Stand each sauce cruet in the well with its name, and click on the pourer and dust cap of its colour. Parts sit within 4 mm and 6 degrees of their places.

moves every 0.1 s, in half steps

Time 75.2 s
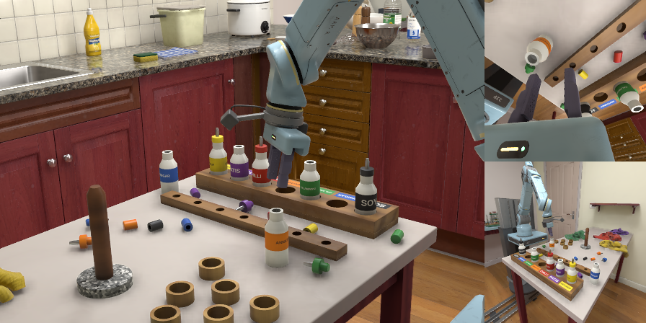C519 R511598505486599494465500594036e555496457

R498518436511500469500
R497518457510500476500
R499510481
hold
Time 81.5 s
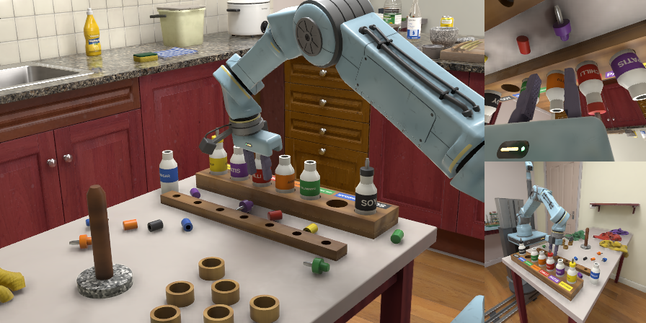C519 R501613553514598514432499573035e534530482

R459538479514496485500
R464536482514496485500
R470534485511496485500
R480524491508496491500
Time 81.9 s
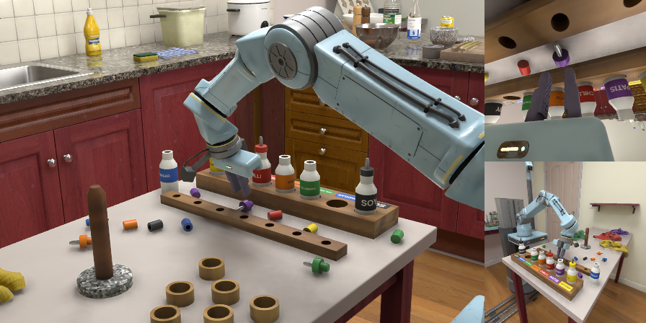C519 R494621549524594523430500571019e524537477

R491512495
hold
hold
R500524500
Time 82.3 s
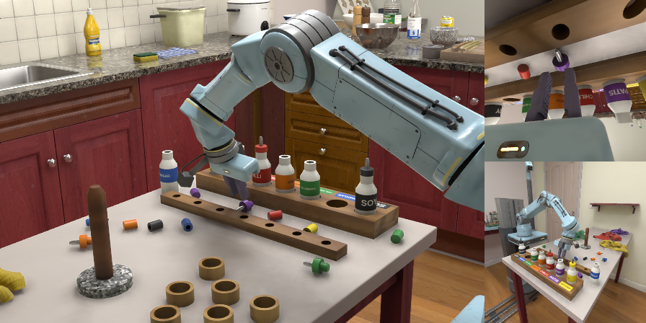C519 R493622549524594524430500571019e522538476

R500544500e497522512
R501542498
R505526496500502500500
R502512497
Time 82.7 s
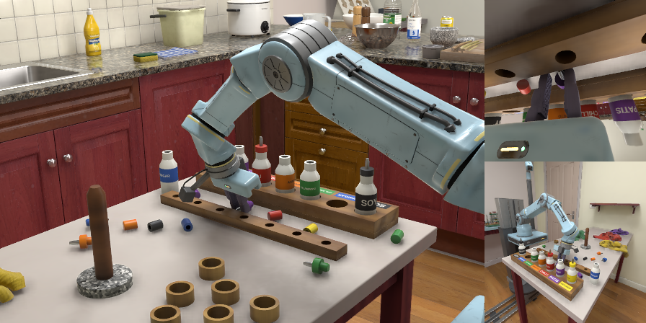C519 R494629548524594524430500572019e521541477

hold
R500500500
R501500498500500500481
hold
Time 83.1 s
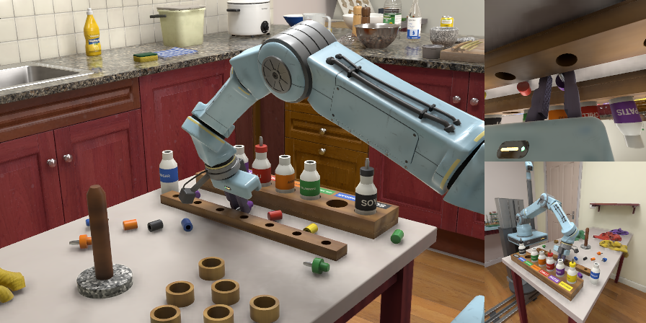C519 R494630548524594524430500572016e521542477

hold
hold
hold
hold
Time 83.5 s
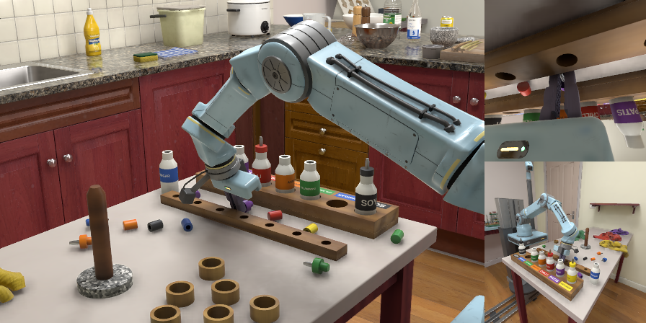C519 R494630548524594524430500572006e521542477

hold
hold
R499478502497502510500
R497458505495506520500
R498446511493508528500
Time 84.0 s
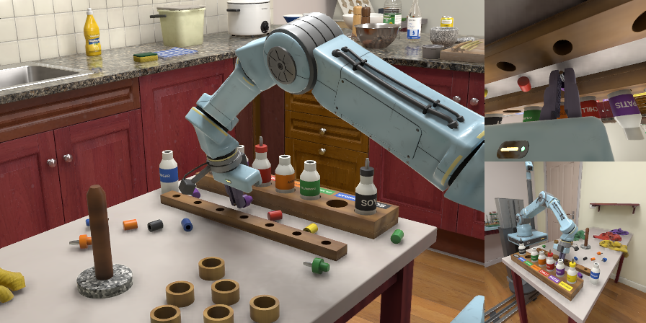C519 R493625549518596522432496573006e525538478

R498452515493508533500
R498454520492510534500
R500456521490510533500
R498462524490510533500
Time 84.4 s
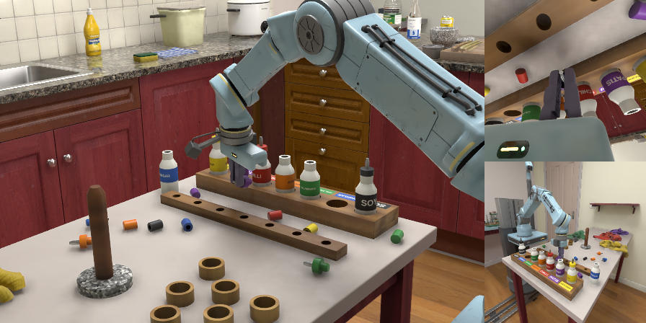C519 R493615553495599515440485578006e536530483

R498466524489510535500
R499468522487510534500
R500472521486508531500
R499474522485508533500
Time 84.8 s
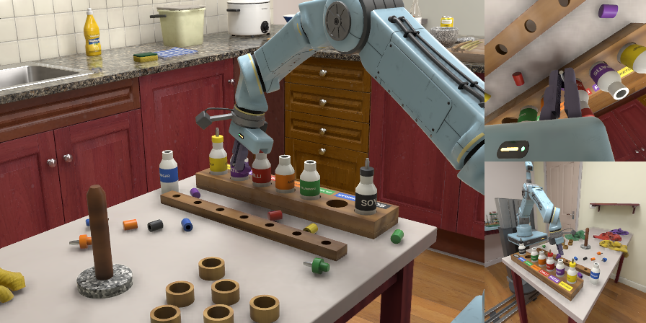C519 R492608557472596507450479584006e547528490

R499476522485508533500
R499476522485510533500
R499476522486510531500
R498476524485508530500
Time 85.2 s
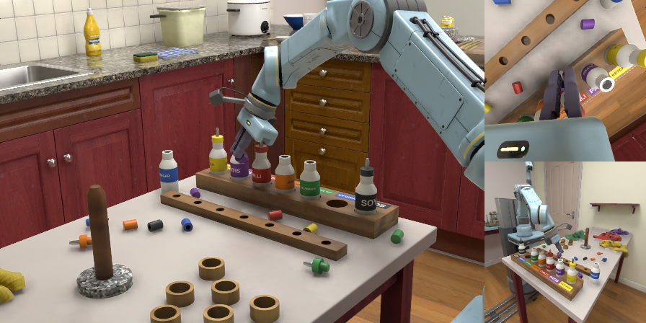C519 R492602562449586500462478590006e557530496

R499476525484506532500
R499478525484506532500
R500476523484508532500
R499476525482508531500
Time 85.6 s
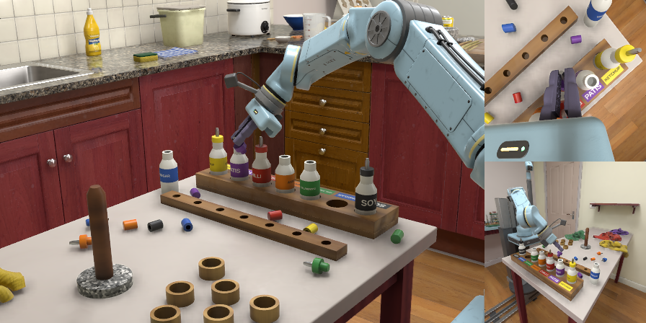C519 R492597568431572493472482594006e565536503

R501476526482506531500
R500478528482504531500
R500480528479504532500
R500484528479504532500
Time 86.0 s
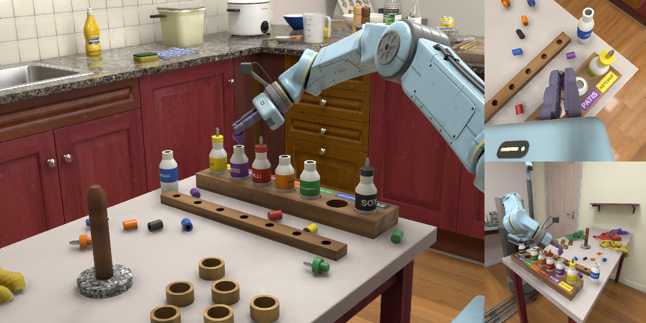C519 R492592574416552487479490597006e570547509

R504490530480504530500
R502504524482502527500
R500516516485502521500
R500514507492502514500
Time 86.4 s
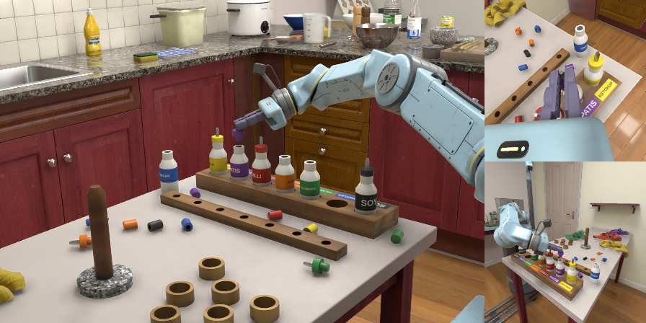C519 R493592579407533483482500598006e571561513

hold
hold
R498500499
hold
hold
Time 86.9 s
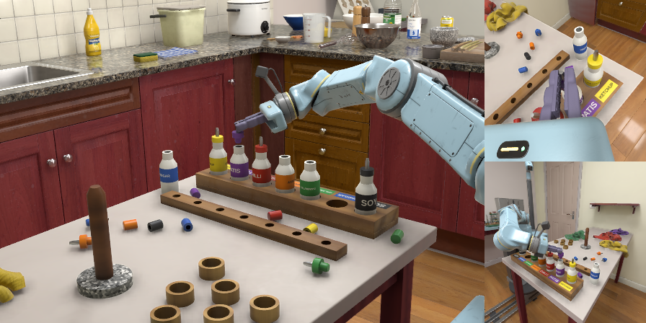C519 R493593579406531483482500598006e571562513

R500506500
R502514501498500499500
R501522503
R499526502
